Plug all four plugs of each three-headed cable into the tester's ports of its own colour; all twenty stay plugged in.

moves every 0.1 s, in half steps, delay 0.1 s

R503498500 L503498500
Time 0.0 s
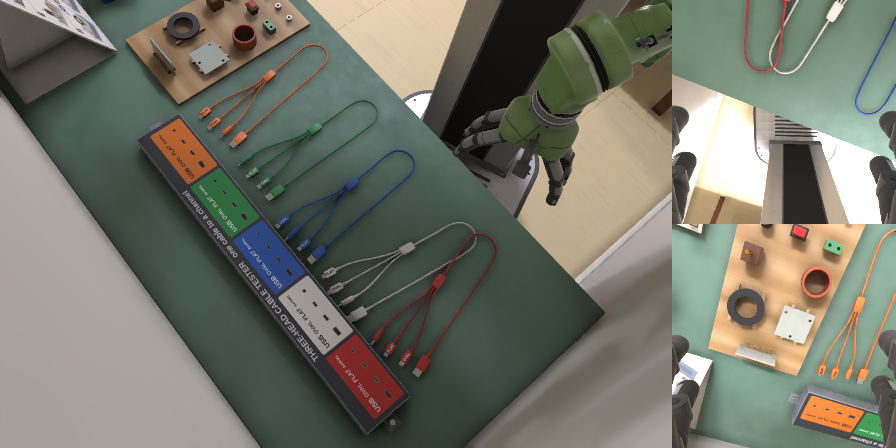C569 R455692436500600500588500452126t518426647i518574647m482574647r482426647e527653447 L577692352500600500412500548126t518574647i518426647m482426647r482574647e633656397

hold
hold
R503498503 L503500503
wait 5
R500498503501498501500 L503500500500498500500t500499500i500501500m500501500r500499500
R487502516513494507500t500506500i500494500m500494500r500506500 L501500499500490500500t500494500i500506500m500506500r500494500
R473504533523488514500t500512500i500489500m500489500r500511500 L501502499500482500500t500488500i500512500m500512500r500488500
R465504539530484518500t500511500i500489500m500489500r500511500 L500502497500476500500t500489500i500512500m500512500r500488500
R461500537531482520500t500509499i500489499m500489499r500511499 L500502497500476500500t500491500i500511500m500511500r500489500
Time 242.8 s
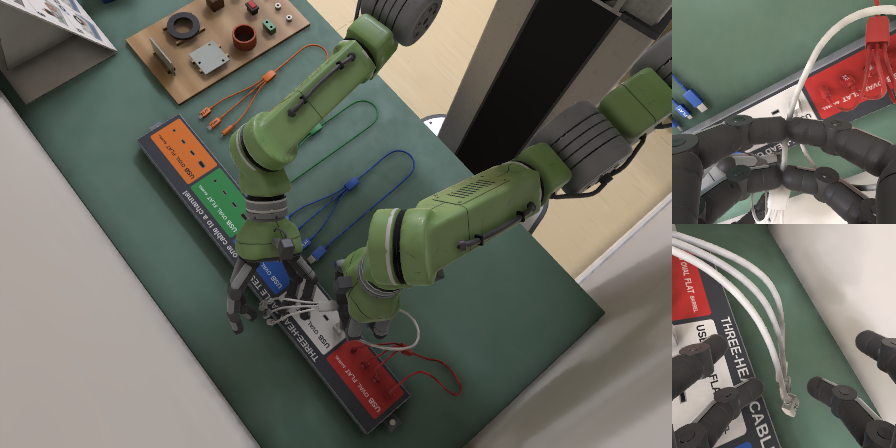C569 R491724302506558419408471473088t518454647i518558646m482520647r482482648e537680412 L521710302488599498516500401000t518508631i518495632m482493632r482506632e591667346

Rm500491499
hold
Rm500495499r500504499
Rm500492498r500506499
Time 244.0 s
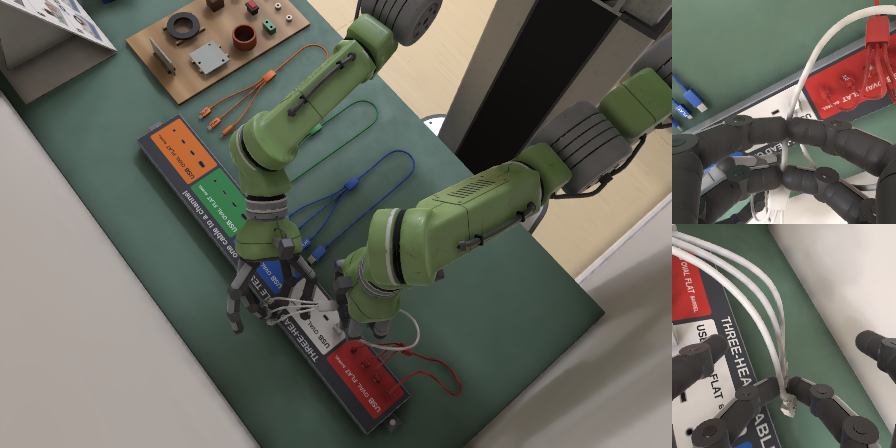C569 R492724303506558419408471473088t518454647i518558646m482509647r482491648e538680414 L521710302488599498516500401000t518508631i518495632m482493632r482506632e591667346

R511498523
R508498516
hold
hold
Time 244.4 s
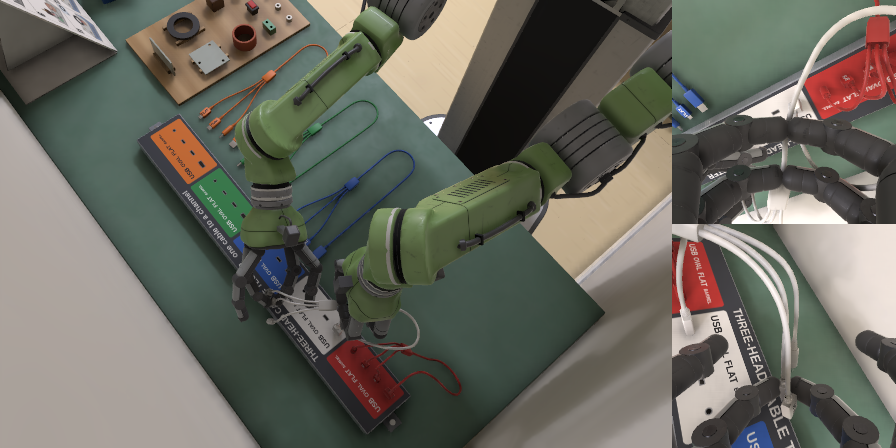C569 R493724307506558419408471473088t518454647i518558646m482509647r482491648e540681416 L521710303488599498516500401000t518508631i518495632m482493632r482506632e591667346

hold
hold
hold
Rt500510500i500492500m500498499r500502498
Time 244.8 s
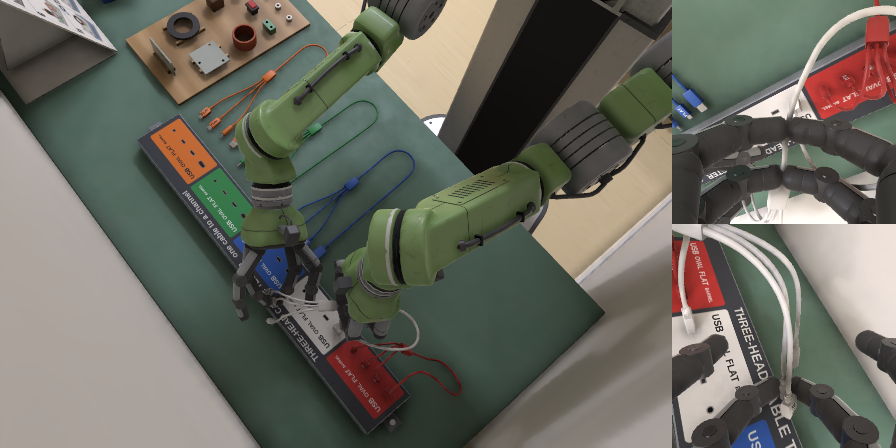C569 R493724307506558419408471473088t518454647i518558646m482509647r482491648e540681416 L521710302488599498516500401000t518508631i518495632m482493632r482506632e591667346

Rt500529500i500472500m500497498r500503497
Rt500531501i500477502m500496497r500504496
Rt500524500i500480502m500494496r500506495
Ri500483501m500492496r500507496
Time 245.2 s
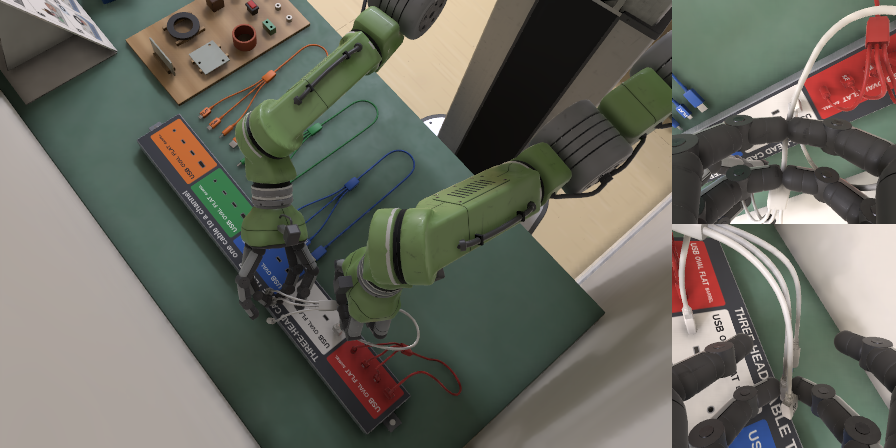C569 R493724307506558419408471473039t518481648i518536648m482510647r482490646e540681416 L521710302488599498516500401000t518508631i518495632m482493632r482506632e591667346

Ri500481499m500491496r500509497
Ri500481498m500489496r500510498
Rm500488496r500511499
hold
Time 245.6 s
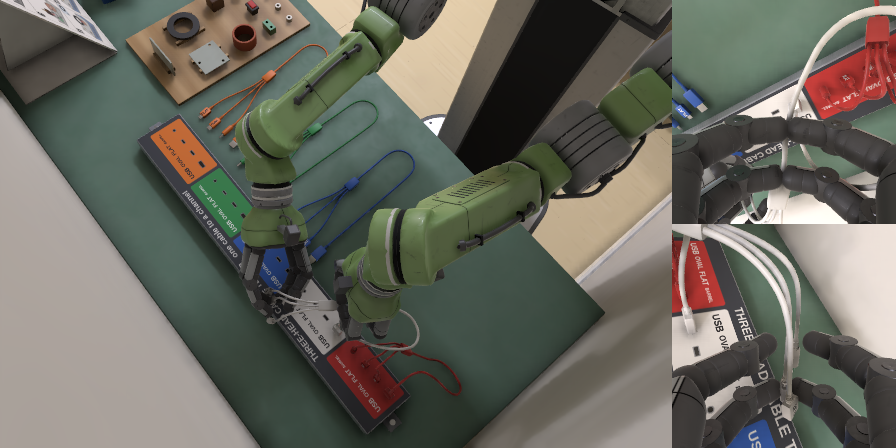C569 R493724307506558419408471473012t518488647i518516647m482510646r482491646e540681416 L521710302488599498516500401000t518508631i518495632m482493632r482506632e591667346

hold
hold
Rt500504500i500497500m500499500r500503499
Rt500506499i500495500
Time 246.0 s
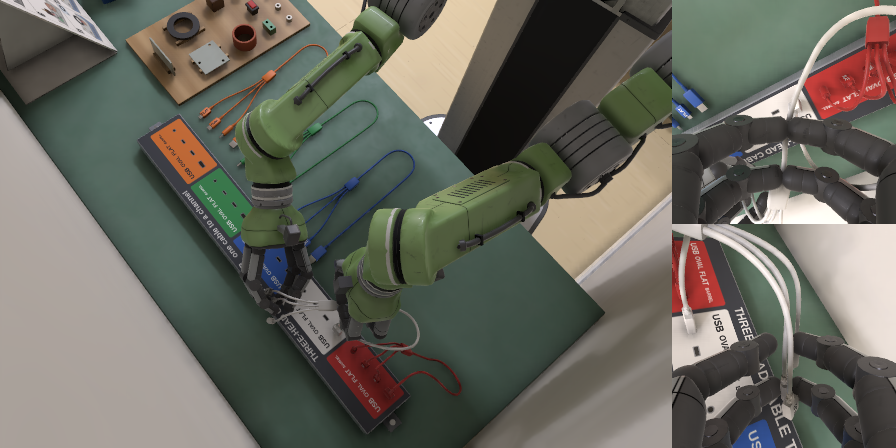C569 R493724307506558419408471473007t518488647i518512647m482510647r482491648e540681416 L521710302488599498516500401000t518508631i518495632m482493632r482506632e591667346

Rt500506499i500495500m500498499
Rt500505500i500495500
Rt500503498i500495497m500490496r500510496
Rt500514492i500478487m500473486r500526485
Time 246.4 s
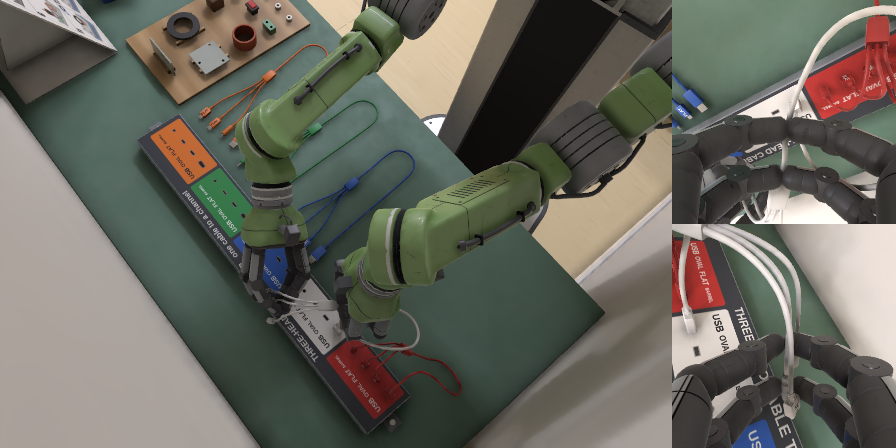C569 R493724307506558419408471473000t518494647i518508647m482511648r482491648e540681416 L521710302488599498516500401000t518508631i518495632m482493632r482506632e591667346

Rt500509494i500485492m500480491r500519490
Rt500502499i500497499m500491497r500508497
Rt500500499i500498499m500492497r500507497
Ri500499499
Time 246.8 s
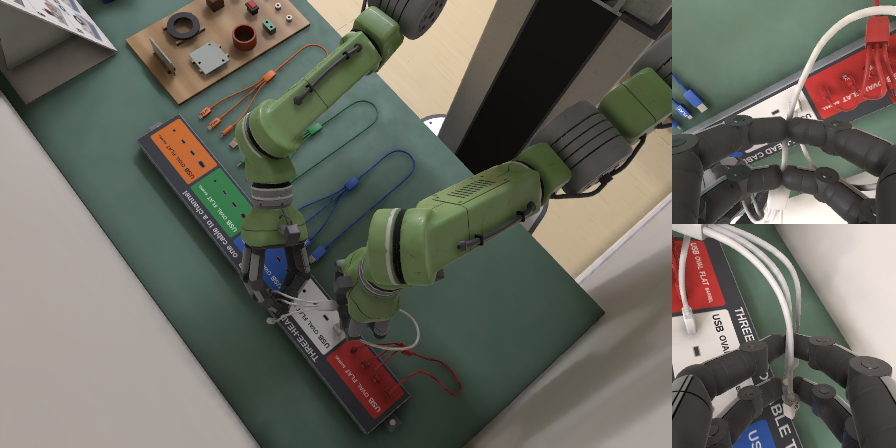C569 R493724307506558419408471473000t518494646i518507646m482511648r482492648e540681416 L521710302488599498516500401000t518508631i518495632m482493632r482506632e591667346

Rt500501499
Ri500498499
hold
hold
hold
Ri500497499
Rt500502500
Rt500503500
Ri500497499
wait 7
Rt500495500i500504501m500495498r500500498
Rm500493497
Rm500491496r500501497
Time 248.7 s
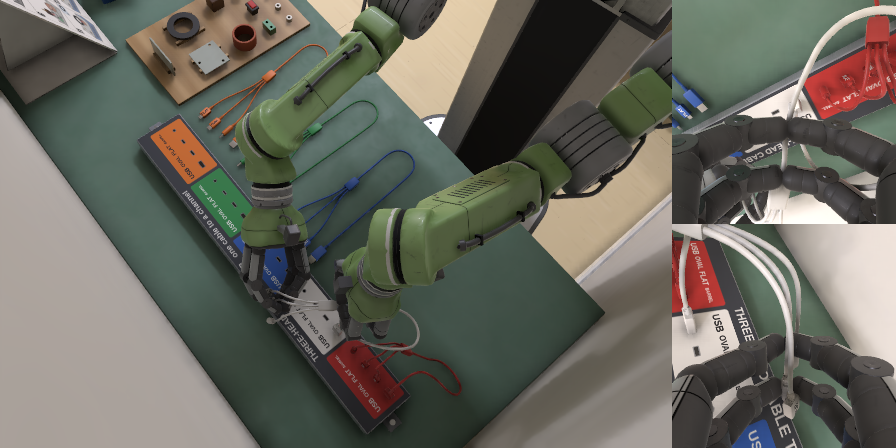C569 R493724307506558419408471473000t518492646i518508646m482510648r482491647e540681416 L521710302488599498516500401000t518508631i518495632m482493632r482506632e591667346

Rm500490495r500503496
Rm500490495r500507496
Rr500510497
hold
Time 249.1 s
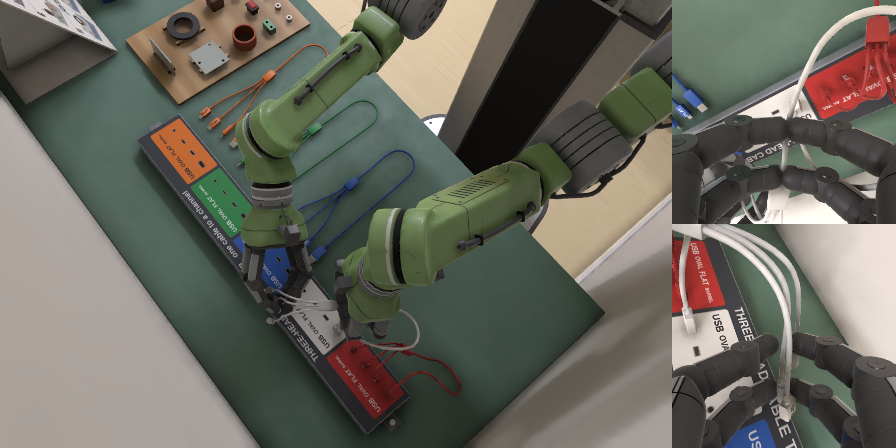C569 R493724307506558419408471473006t518489646i518511647m482507646r482488645e540681416 L521710302488599498516500401000t518508631i518495632m482493632r482506632e591667346

hold
hold
Rt500504500i500495500m500502501r500499500
hold
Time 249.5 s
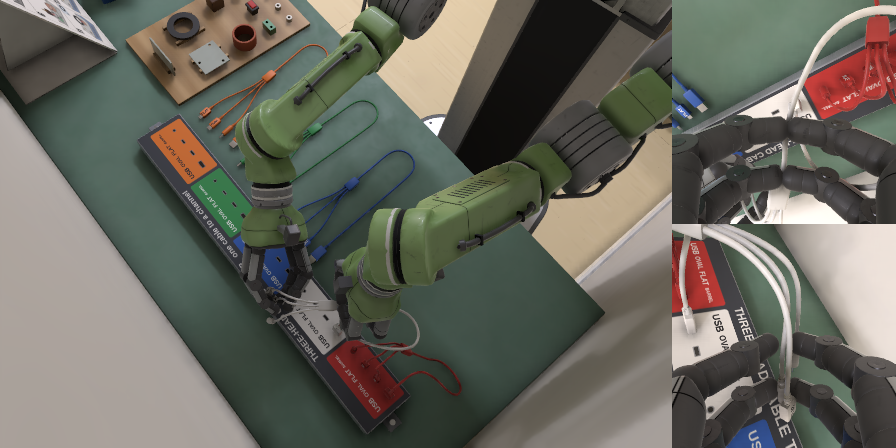C569 R493724307506558419408471473006t518489646i518511647m482508646r482489646e540681416 L521710302488599498516500401000t518508631i518495632m482493632r482506632e591667346

Rt500504500i500494499
Ri500498499m500499500r500501500
Rt500510495i500484492m500483492r500517493
Rt500525484i500464474m500463475r500538476
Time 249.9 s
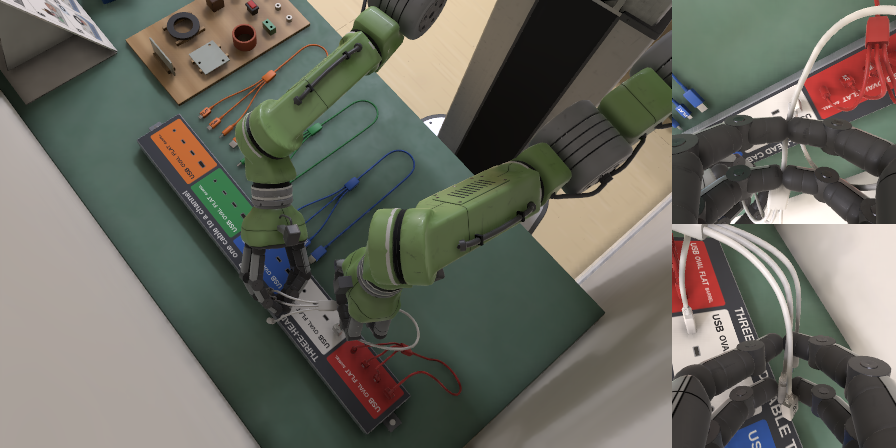C569 R493724307506558419408471473000t518493647i518507647m482510647r482488647e540681416 L521710302488599498516500401000t518508631i518495632m482493632r482506632e591667346

Rt500530478i500458465m500457465r500544467
Rt500524485i500465475m500464475r500536476
R502498501498498499500t501516490i500474483m500472483r500528484
R503500502494490491500t501509494i500483490m500481490r500519490 L503498500500498500500
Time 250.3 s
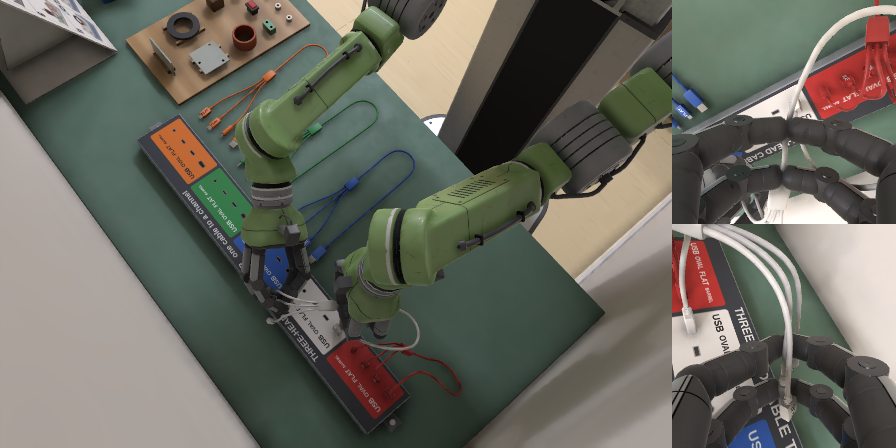C569 R493724307506558419408471473000t518495645i518505645m482507645r482491646e540681416 L521710302488599498516500401000t518508631i518495632m482493632r482506632e591667346

R506500505490480483500t500502498i500493496m500490496r500510496 L502500497500496500500
R506498505487476481500t500497500i500501500m500497499r500503499 L501500496500496500500
R508498503487474478500t500506496i500490494m500486493r500514493 L501500496500496500500
R510500503487474478500t500524485i500467475m500463474r500537475 L502500497500496500500
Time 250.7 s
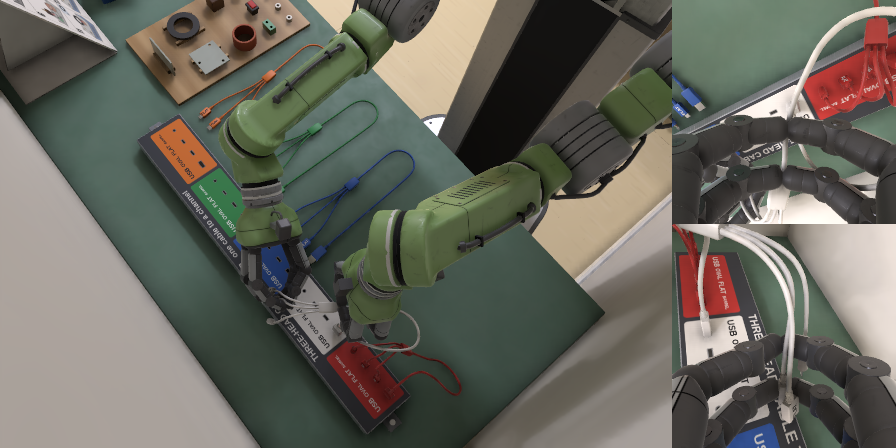C569 R494724308523550417410479462000t518492645i518505645m482508646r482490646e533680413 L521710302488599498519500402000t518508631i518495632m482493632r482506632e590667345

R513500502487474478500t500537470i500453452m500449450r500551451 L502502497500496500500
R524500501487474481500t500538468i500452448m500448446r500552447 L502500497500496500500
R535500496487474481500i500452449r500551448 L502500497500496500500
R549502491487474481500t500537470m500449447r500551449 L504500495500496500500
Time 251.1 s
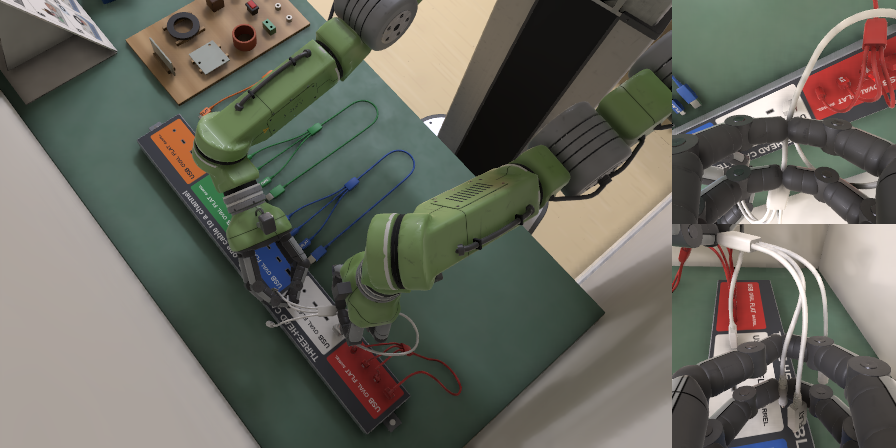C569 R498724308545537419416489447000t518495643i518504643m482507645r482491645e525678407 L521710301488599498521500402000t518508631i518495632m482493632r482506632e590667345

R558504485487476481500 L504500495500496500500
R559506484492484487500 L502498497500496500500
R553506485498492493500i500451449 L502498497500496500500
R536504492
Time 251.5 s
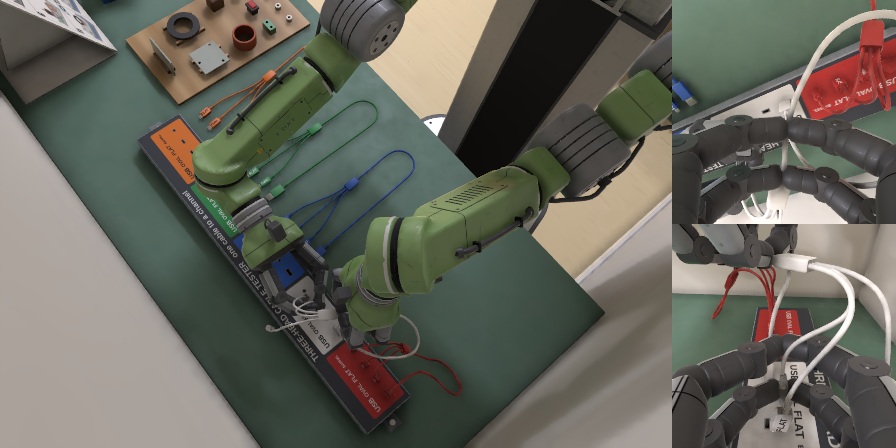C569 R510725305560526424423494437000t518495643i518504643m482507645r482491645e523678402 L521711300488599497524500403000t518508631i518495632m482493632r482506632e590666344

hold
hold
L502500501
hold
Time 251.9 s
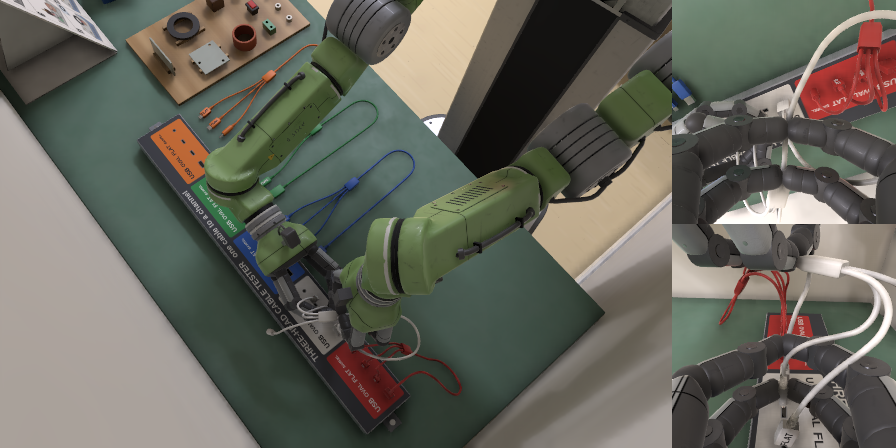C569 R513725304561525425423494436000t518495643i518504644m482507645r482491645e524678402 L521710299488599497525500403000t518508631i518495632m482493632r482506632e590666344

hold
hold
hold
hold
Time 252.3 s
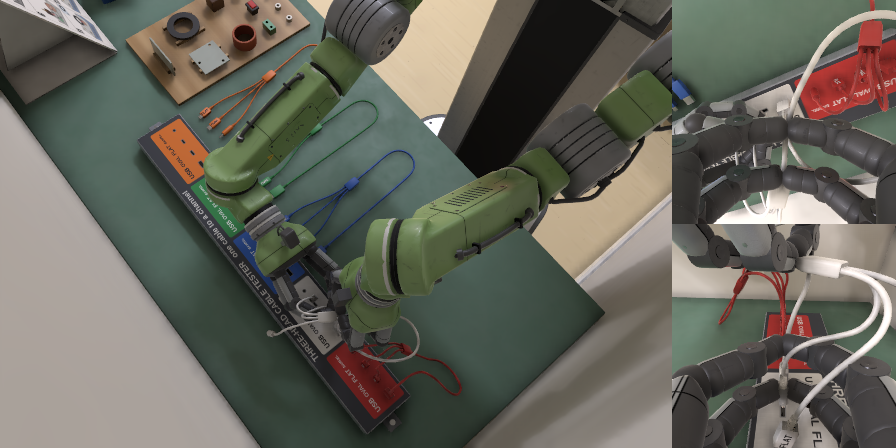C569 R512725304561526425423494436000t518495643i518504644m482507645r482491645e524678402 L521711299488599497525500403000t518508631i518495632m482493632r482506632e590666344

hold
hold
hold
hold
hold
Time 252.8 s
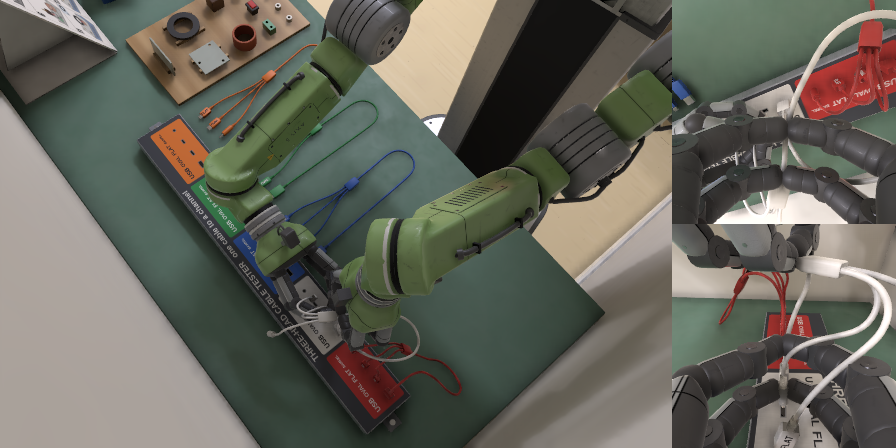C569 R512725304561526425423494436000t518495643i518504644m482507645r482491645e524678402 L521711299488599497525500403000t518508631i518495632m482493632r482506632e590666344

hold
hold
hold
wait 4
R504504498505504504500
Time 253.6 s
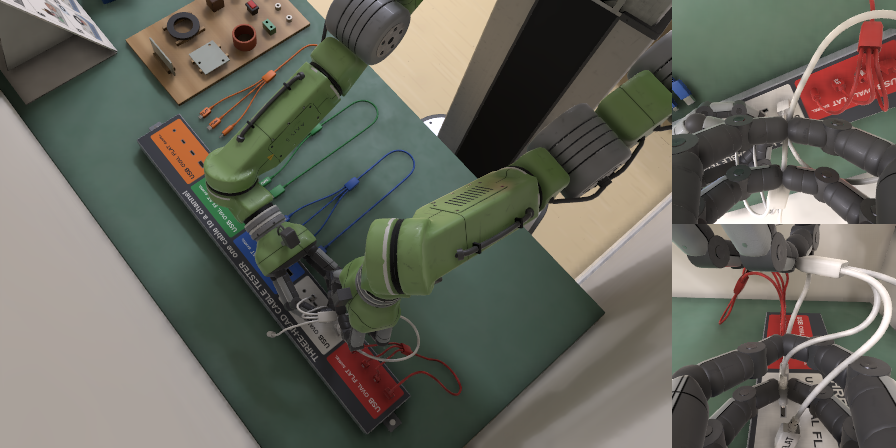C569 R512725304561526425423494436000t518495643i518504644m482507645r482491645e524678402 L521711299488599497525500403000t518508631i518495632m482493632r482506632e590666344

R504510498509508504500
R503508500508508503500
R502502501
hold
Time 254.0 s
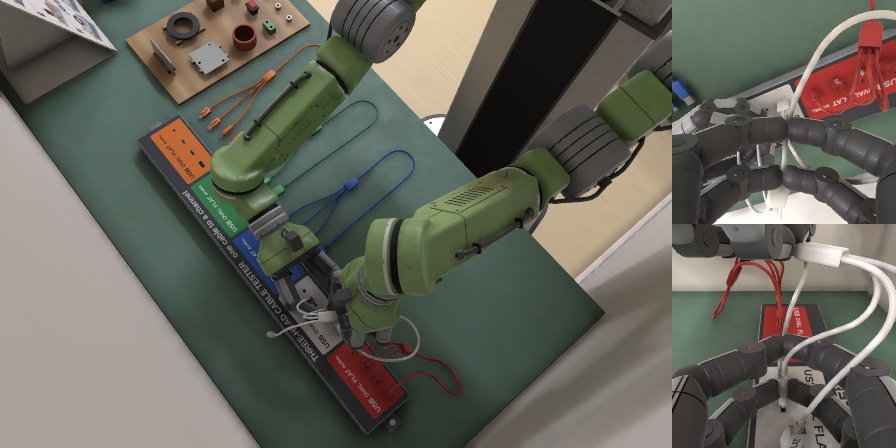C569 R513727303557530423420496440000t518495643i518504644m482507645r482491645e527679404 L521711299488599497525500403000t518508631i518495632m482493632r482506632e590666344

hold
hold
hold
hold
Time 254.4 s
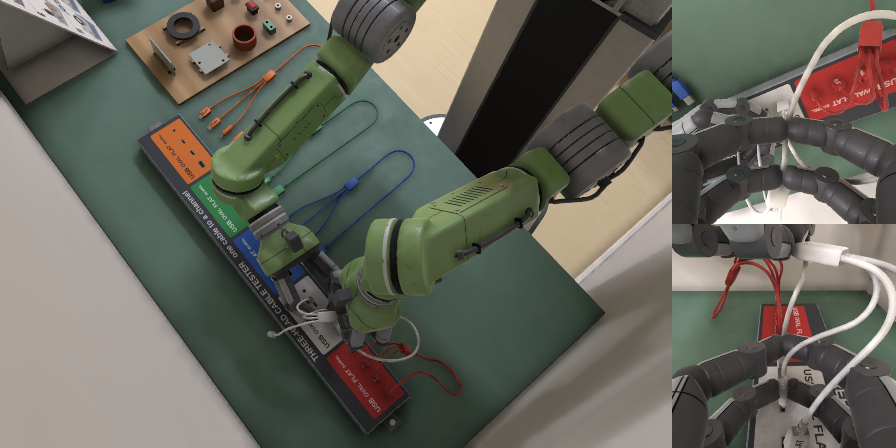C569 R512727303557530423420496440000t518495643i518504643m482507645r482491645e527679404 L521711299488599497525500403000t518508631i518495632m482493632r482506632e590666344

hold
hold
hold
hold
hold
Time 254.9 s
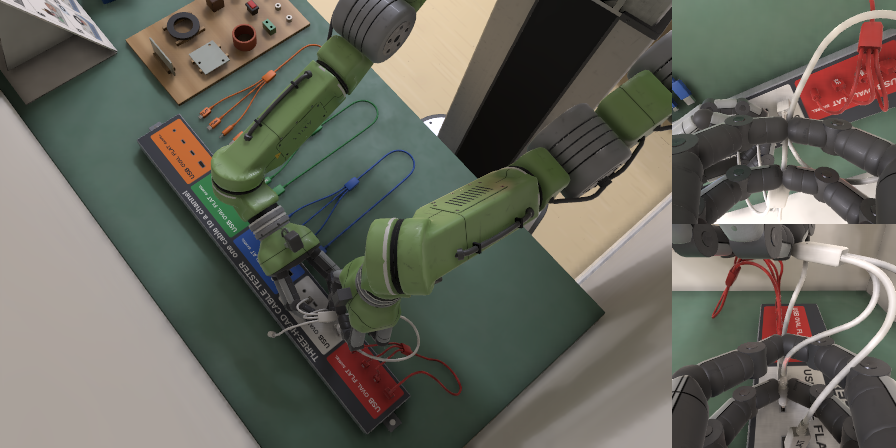C569 R512727303557530423420496440000t518495643i518504644m482507645r482491645e527679404 L521711299488599497525500403000t518508631i518495632m482493632r482506632e590666344

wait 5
R502500501
hold
R503500502
R503500502
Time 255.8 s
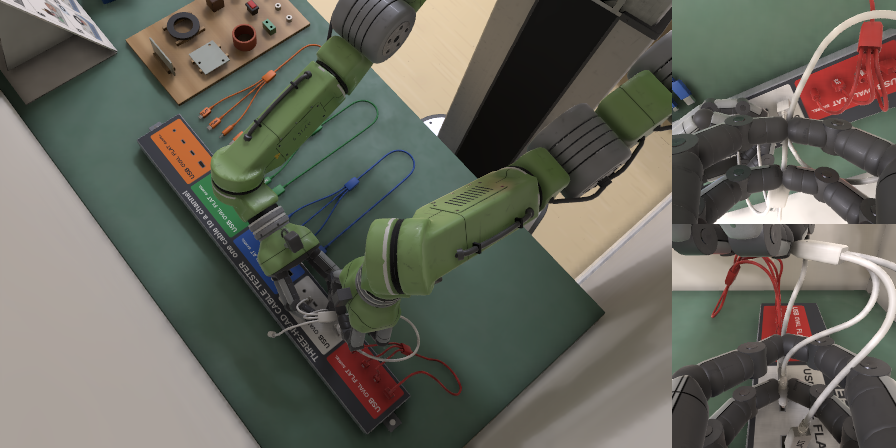C569 R512727303557530423420496440000t518495643i518504643m482507645r482491645e526679404 L521711299488599497525500403000t518508631i518495632m482493632r482506632e590666344

R503502502
R502504501
R502506501
R503508502
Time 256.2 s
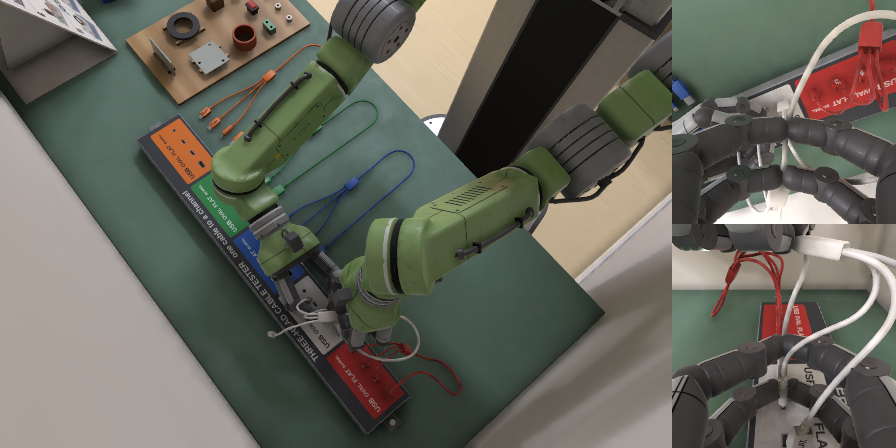C569 R512728304557530423420496440000t518495643i518504644m482507645r482491645e526679403 L521711299488599497525500403000t518508631i518495632m482493632r482506632e590666344

R503508502
R503508502
hold
hold
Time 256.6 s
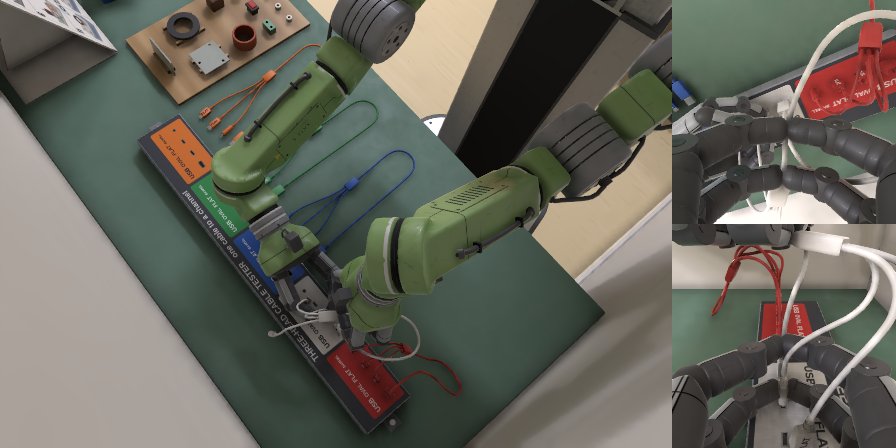C569 R512728304557530423420495440000t518495643i518504643m482507645r482491645e526679403 L521711300488599497525500403000t518508631i518495632m482493632r482506632e590666344

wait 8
R503510502
R505514504
R505516504
R506520502
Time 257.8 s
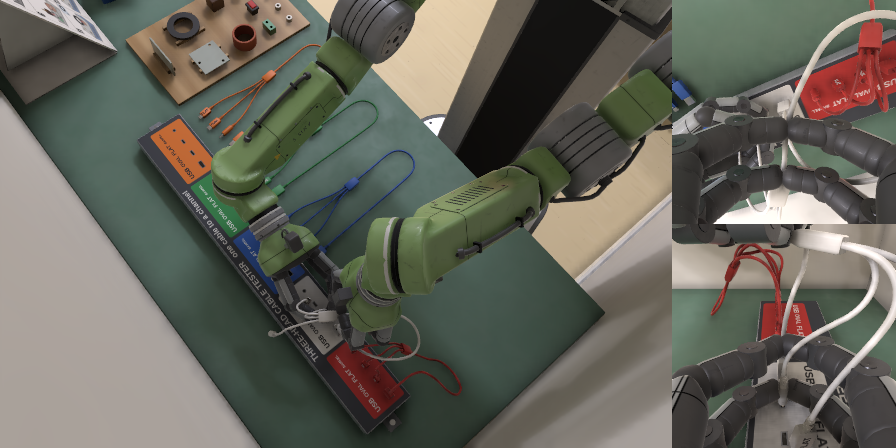C569 R512729304557530423420495440000t518495643i518504643m482507645r482491644e526679403 L521710300488599497525500403000t518508631i518495632m482493632r482506632e590666344

R506522502
R505522504
Rm500449448r500551450
hold
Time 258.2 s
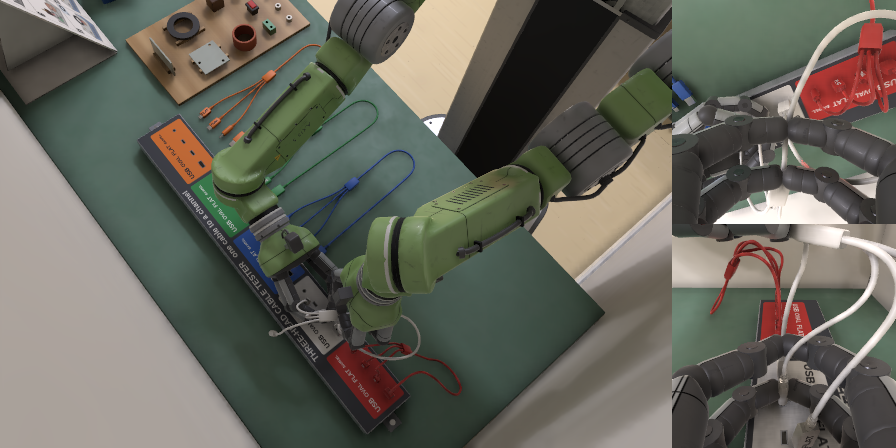C569 R512730304557529423420495440000t518495643i518504644m482507645r482491644e525680403 L521710300488599497525500403000t518508631i518495632m482493632r482506632e590666344

hold
hold
hold
hold
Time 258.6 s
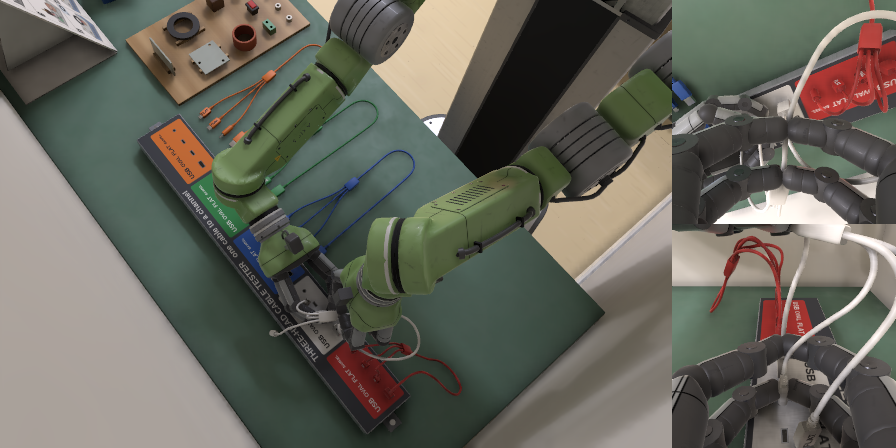C569 R512730304557530423420495440000t518495643i518504644m482507645r482491644e525680403 L521710300488599497525500403000t518508631i518495632m482493632r482506632e590666344

hold
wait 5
R503508502
R503502502
hold
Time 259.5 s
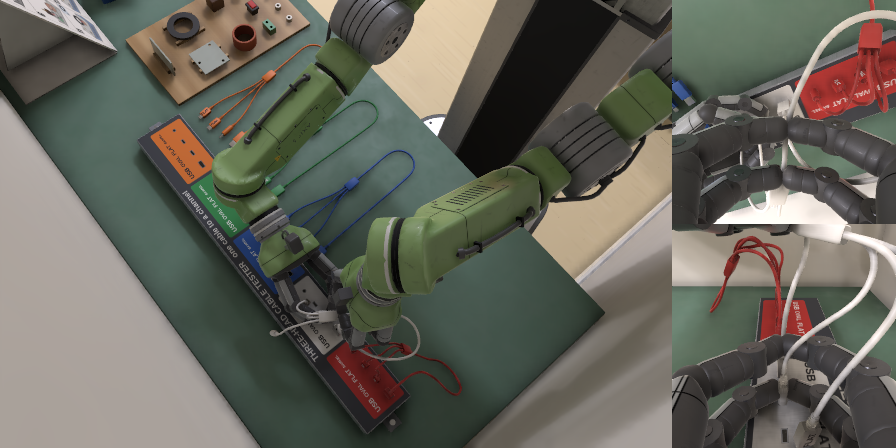C569 R512730304557530423420495440000t518495643i518504644m482507645r482491644e526680403 L521711300488599497525500403000t518508631i518495632m482493632r482506632e590666344

hold
R503502502
hold
Rt500532477i500455458m500453456r500547458
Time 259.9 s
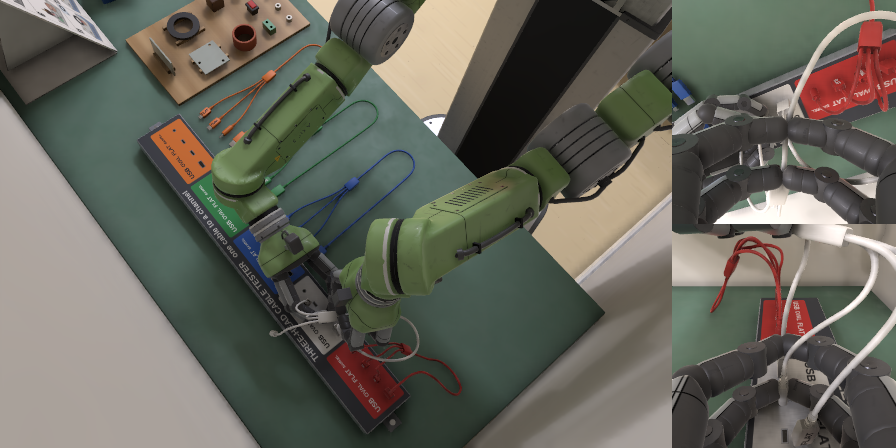C569 R512730304557530423420496440000t518495643i518504644m482507645r482491644e526680403 L521711299488599497525500403000t518508631i518495632m482493632r482506632e590666344

Rt500499498i500485491m500483489r500517489
Rt500465505i500520505m500511499r500489498
Rt500465504i500525507m500511498
Rt500466502m500511497r500489497
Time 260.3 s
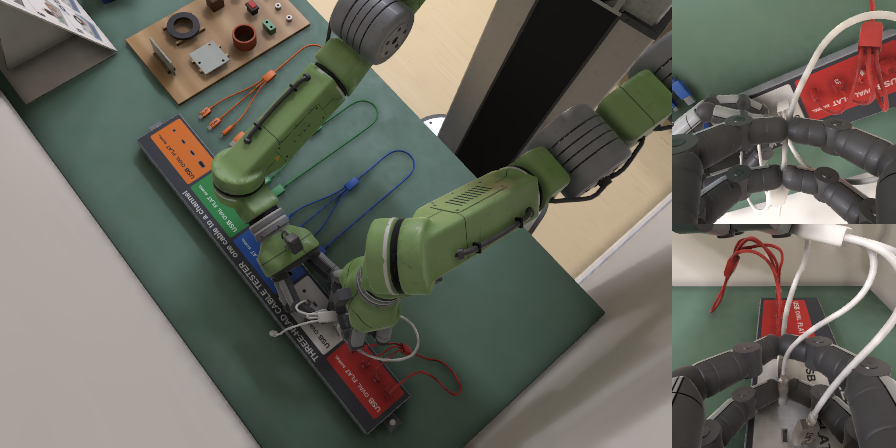C569 R513730303557530423421496439013t518479646i518507645m482510644r482488643e526680403 L521711299488599497525500403000t518508631i518495632m482493632r482506632e590666344

Ri500525503m500517501r500483501
Ri500521500m500514503r500488503
Ri500520498m500509504r500493504
Ri500520497r500499503
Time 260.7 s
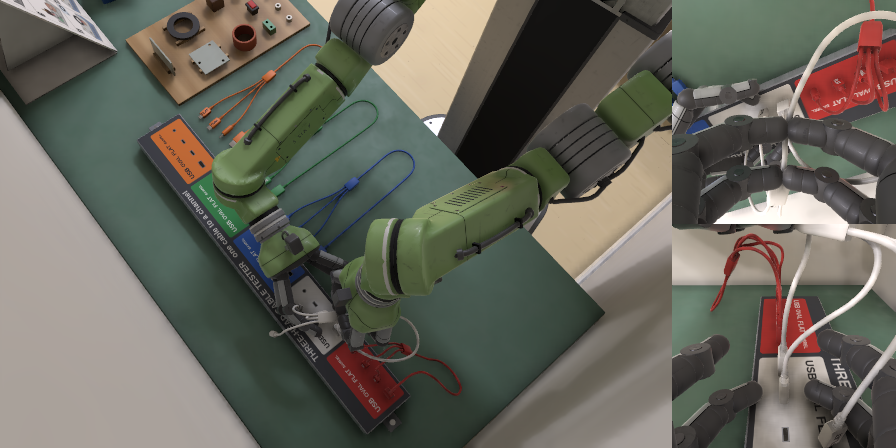C569 R513730304557530423420496440069t518454646i518538650m482527645r482472644e526680403 L521711299488599497525500403000t518508631i518495632m482493632r482506632e590666344

Ri500516497r500501502
hold
hold
hold
